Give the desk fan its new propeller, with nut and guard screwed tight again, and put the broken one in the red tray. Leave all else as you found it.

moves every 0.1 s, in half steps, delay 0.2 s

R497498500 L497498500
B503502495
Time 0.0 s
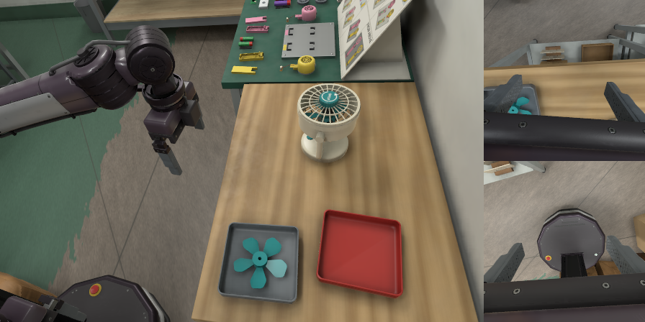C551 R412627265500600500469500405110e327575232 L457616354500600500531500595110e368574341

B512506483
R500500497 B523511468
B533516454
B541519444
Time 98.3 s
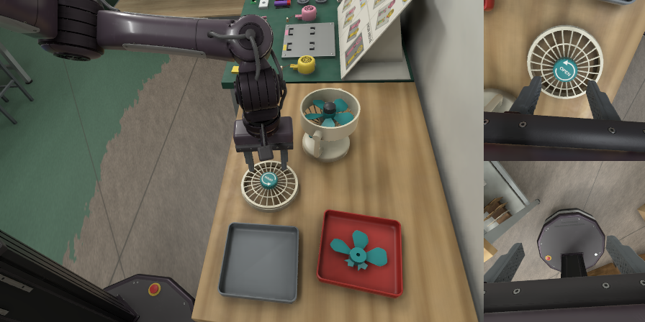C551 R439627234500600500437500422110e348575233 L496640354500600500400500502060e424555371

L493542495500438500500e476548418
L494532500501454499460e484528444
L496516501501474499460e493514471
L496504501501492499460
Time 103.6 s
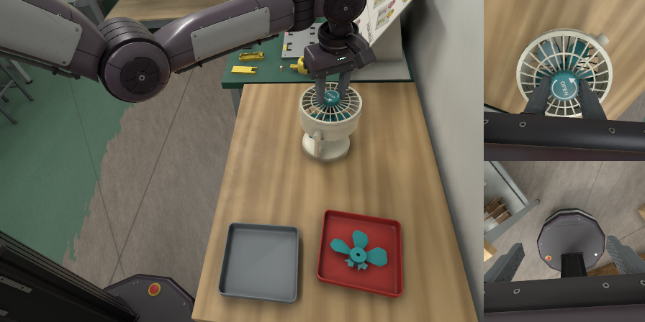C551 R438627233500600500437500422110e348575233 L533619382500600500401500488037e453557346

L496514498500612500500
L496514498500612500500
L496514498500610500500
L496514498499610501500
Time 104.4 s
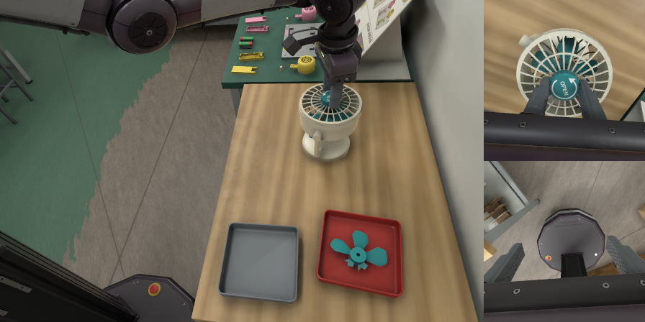C551 R438627233500600500437500422110e348575233 L533619382501600500500500600037e458546358

L494514500501612501500
L494514500503610500500
L494514500501610499500
L494514500501612499500
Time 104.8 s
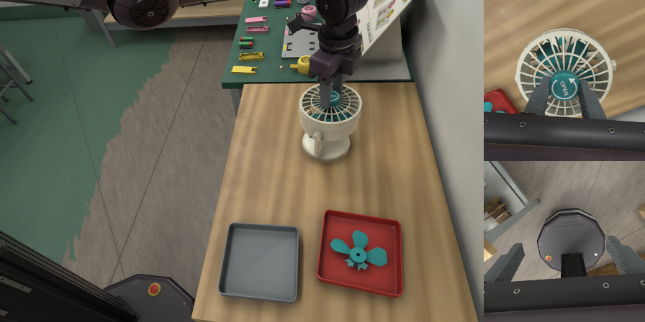C551 R438627233500600500437500422110e348575233 L533619381500600500575500566037e460540362

L494514500503612500500
L494514500503612500500
L494514500500612500500
L494516500500610500500
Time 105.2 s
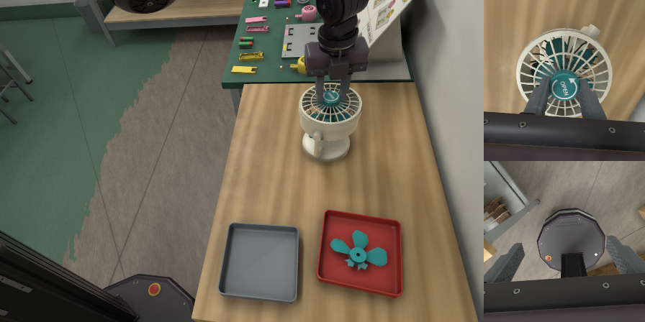C551 R438627233500600500437500422110e348575233 L533619381500600500599500487037e462536364

L494518500500610500500
L494518500500610500500
L494518500500602500500e504502496
L494518500501590501500e503504494
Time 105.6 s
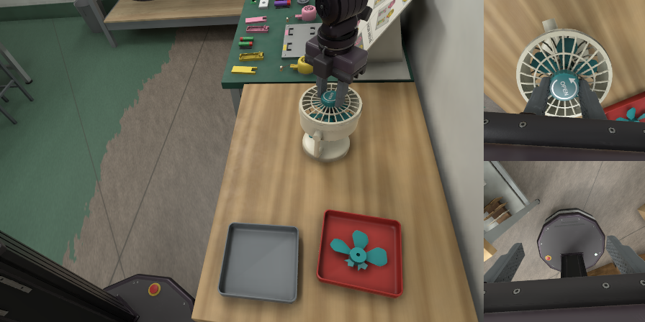C551 R438627233500600500437500422110e348575233 L533619381501600500556500417037e463532365

L494518500501572501500e503504494
L494518500501554501500
L494518500501532501500
hold
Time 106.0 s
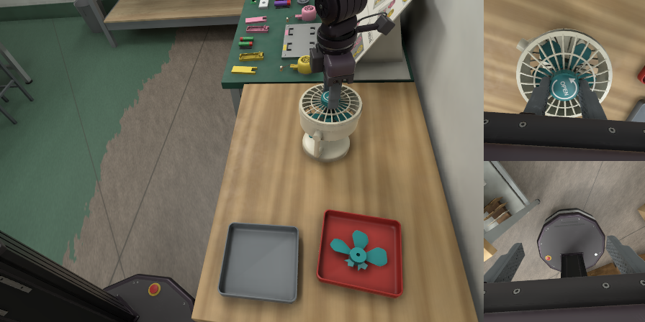C551 R438627233500600500437500422110e348575233 L533619382501600500499500400037e463531365

hold
L494518500501516501500
L494518500501528501500
L494518500500520500500
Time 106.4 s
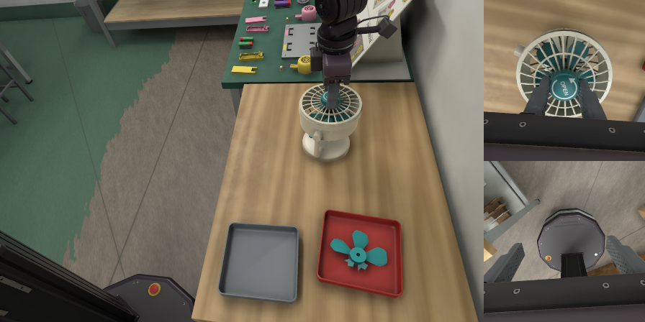C551 R438627233500600500437500422110e348575233 L533619382501600500489500401037e464531365

L494518500
L494518500501506501500
hold
hold
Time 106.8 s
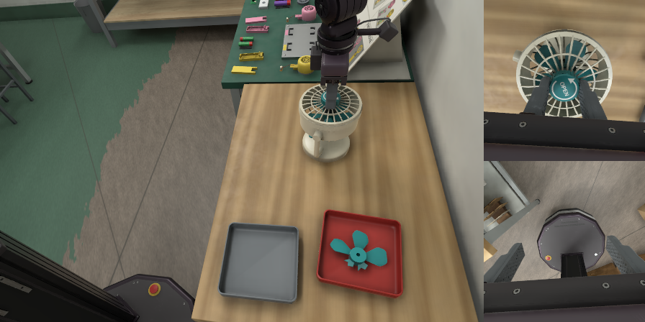C551 R438627233500600500437500422110e348575233 L533619382501600500479500402037e464531365

L494518500501514501500
L494518500501524501500
L493518498500526500500
L493516498500524500500
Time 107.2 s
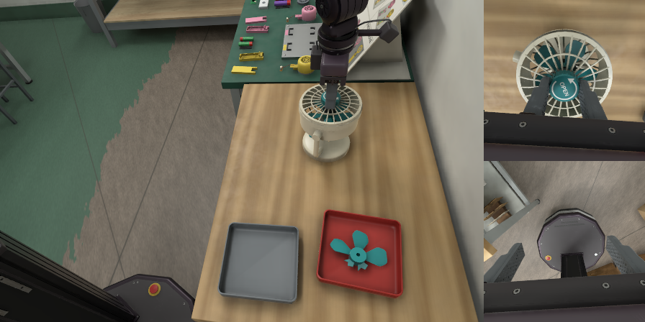C551 R438627233500600500437500422110e348575233 L533619382500600500474500404037e464530365

L492516497501518501500
hold
L490516498
hold
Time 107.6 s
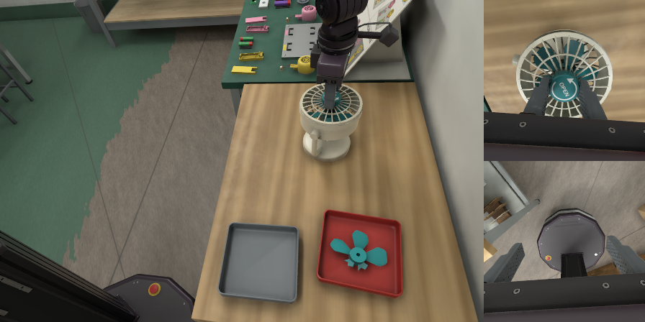C551 R438627233500600500437500422110e348575233 L533619382501600500462500407037e464530365

L490514498
L490506498
L490496498500504503523
L490494498
hold
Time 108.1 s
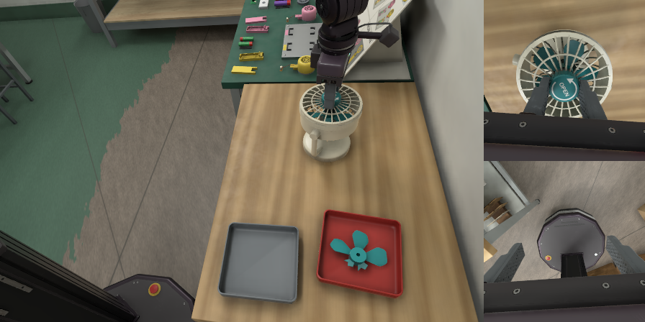C551 R439627234500600500437500422110e348575233 L533619382501600500462500408037e464530366

hold
hold
hold
L494494497500498500500
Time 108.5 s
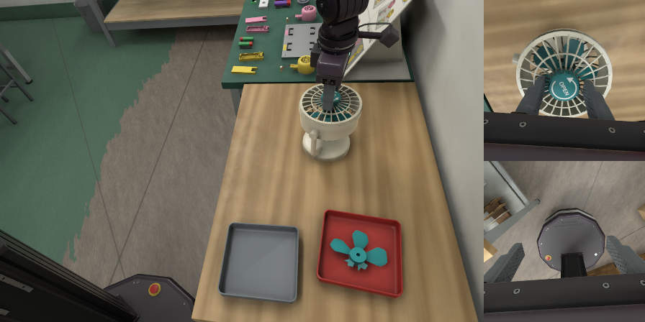C551 R438627233500600500437500422110e348575233 L533619382500600500461500408057e463530366

L496478498500486500500
L493458498499472499500
L478452491499458499500
L465454486501448499530
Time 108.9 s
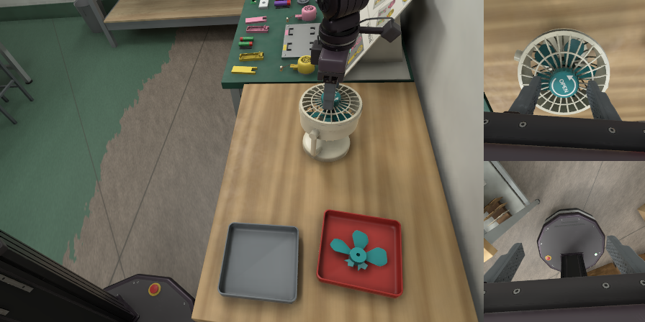C551 R439627233500600500437500422110e348575233 L533616382500600500468500405060e463529367

L455464481500450500500e460482542
L449478477499458501500e462474541
L446484474499464501500e460480537
L445486472500468500500e462484532
